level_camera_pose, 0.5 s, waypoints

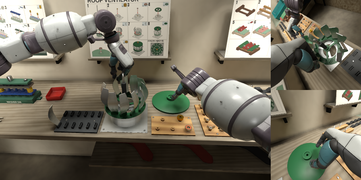R 206 505 724, -35 84 41, 75 0 66, 38, tips 21 18 153, 22 98 154, 8 54 93. L -95 397 723, -30 93 22, -89 -35 28, 0, tips 22 -45 153, 25 -67 155, 9 -56 78. Base. Camera 574, -2 55 84, 100 3 0
R551626431465584541575500566038t500500500i500500500m500500500 L476599431470593522411465528000t500500500i500500500m500500500 B500500500

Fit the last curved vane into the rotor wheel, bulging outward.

R551626431465584541575500566037t501501500i500499500m500500499 L473590429470593521410465526006t499507500i499489499m500502512
